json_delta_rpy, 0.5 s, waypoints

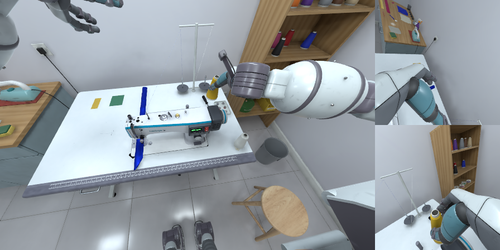R 625 -227 357, 53 40 -75, 58 -81 -1, 31, tips 22 32 153, 30 83 154, 6 84 154. L 710 156 604, 68 -59 -43, -43 -80 41, 119, tips 21 14 152, 30 -130 154, 6 -130 154. Base. Head -10 54. Camera 164 -13 715, 58 -10 -81, -18 -98 0

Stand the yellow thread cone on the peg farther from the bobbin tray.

{"right": {"position": {"x": 23.5, "y": 122.2, "z": -2.9}, "rotation": {"roll": -0.4, "pitch": 0.0, "yaw": -3.8}, "grip": 0.14, "thumb": {"thumb_x": 1.2, "thumb_y": 21.3, "thumb_z": -6.1}, "index": {"index_x": -0.5, "index_y": -13.1, "index_z": -3.8}, "middle": {"middle_x": 0.5, "middle_y": -8.1, "middle_z": -2.5}}, "left": {"position": {"x": -0.4, "y": 0.4, "z": 0.3}, "rotation": {"roll": -0.1, "pitch": 0.0, "yaw": -0.1}, "thumb": {"thumb_x": -0.2, "thumb_y": -0.1, "thumb_z": 0.0}}, "head": {"pan": -0.1, "tilt": 0.0}}
